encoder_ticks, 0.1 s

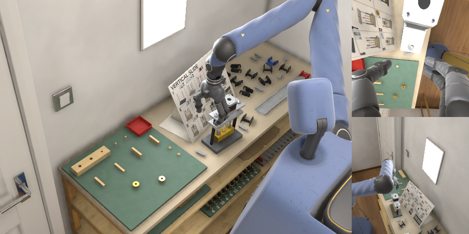R joints 136 42 -125 132 -68 25 -9, 559 -221 1082, -4 -1 -100, -100 -5 4, 81, tips 0 -59 177, 15 45 178, -15 45 178. Torso joints 665. Base. Camera -219 916 2334, 47 -56 -68, -73 -69 6
3599,2525,628,3550,1272,2337,1947,81,0,-59,177,15,45,178,-15,45,178,665,0,0,2048

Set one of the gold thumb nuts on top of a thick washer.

3556,2470,648,3545,1310,2312,1986,62,0,-49,177,15,33,178,-15,33,178,665,0,0,2048
